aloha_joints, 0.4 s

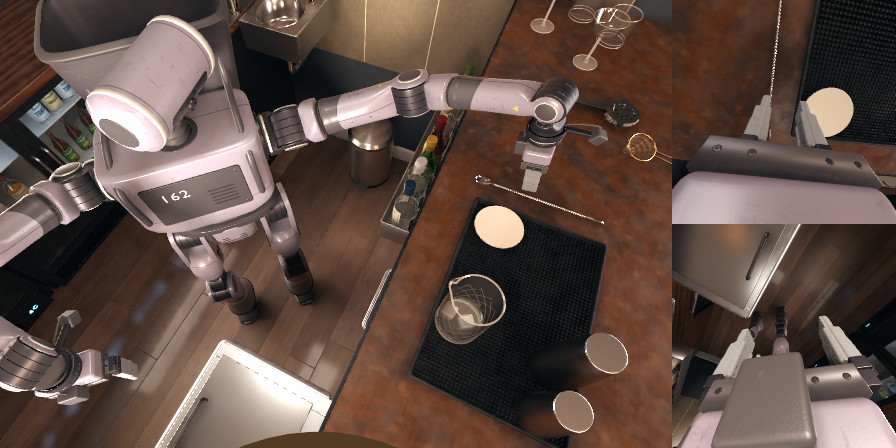R joints 114 43 -99 88 -73 98 -135, 477 -251 1138, 0 0 -100, 0 -100 0, 94. L joints 143 70 -123 44 -94 101 10, 376 712 1209, 17 14 -98, 68 -73 1, 36. Torso joints 430. Camera 714 173 1924, -46 12 -88, 32 95 -4
[2.495, 1.227, -2.141, 0.764, -1.643, 1.769, 0.181, 0.38, 1.983, 0.751, -1.720, 1.542, -1.274, 1.714, -2.351, 1.00, 0.430]

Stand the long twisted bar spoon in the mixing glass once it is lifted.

[2.290, 1.216, -2.134, 0.622, -1.542, 1.690, 0.133, 0.38, 1.984, 0.752, -1.720, 1.543, -1.274, 1.714, -2.351, 1.00, 0.430]
